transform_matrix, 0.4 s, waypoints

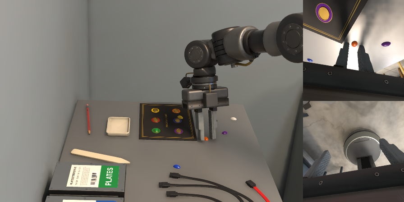R 456 34 64, 0 0 -100, 0 -100 0, 110. L 441 674 15, -30 -14 -94, 43 -91 0, 21. Camera -678 673 629, 90 12 -43, 15 -99 4
right matrix: 1.000 0.001 0.000 0.456 0.001 -1.000 -0.001 0.034 0.000 0.001 -1.000 0.064; gripper: 0.110
left matrix: 0.855 0.425 -0.297 0.441 0.401 -0.905 -0.142 0.674 -0.329 0.002 -0.944 0.015; gripper: 0.021

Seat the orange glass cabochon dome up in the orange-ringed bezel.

left matrix: 0.855 0.425 -0.296 0.442 0.400 -0.905 -0.142 0.674 -0.329 0.003 -0.944 0.015; gripper: 0.012
